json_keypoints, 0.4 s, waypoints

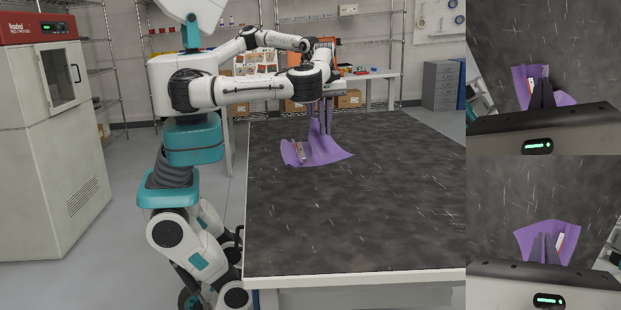R 479 -61 250, -1 0 -100, -100 4 1, 8. L 490 150 261, 0 0 -100, 99 -15 0, 2. Base. Camera 107 -1285 606, 4 95 -31, 99 -8 -9
{"right": {"points": [479.9, -61.0, 369.7, 492.9, -61.9, 249.7, 465.3, -60.8, 249.8]}, "left": {"points": [489.3, 150.3, 380.9, 500.5, 148.6, 261.0, 478.6, 151.9, 260.9]}, "base": [0.0, 0.0, 0.000]}

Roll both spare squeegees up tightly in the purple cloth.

{"right": {"points": [529.8, -33.0, 339.9, 564.3, -25.5, 220.0, 495.8, -41.0, 219.9]}, "left": {"points": [489.8, 150.4, 380.4, 499.8, 148.8, 260.4, 480.0, 151.8, 260.4]}}
